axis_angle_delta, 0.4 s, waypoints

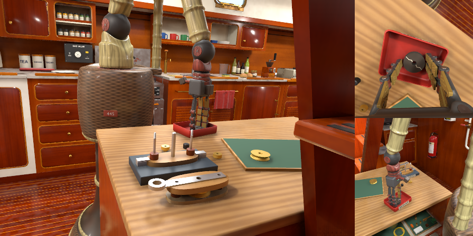R 358 359 26, 0 0 -100, -79 62 0, 61. Base. Camera 1246 190 285, -96 10 -25, 9 99 6

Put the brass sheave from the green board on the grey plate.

position: 0.0 0.1 1.4; gripper: 6.6
base: 0.0 0.0 0.0
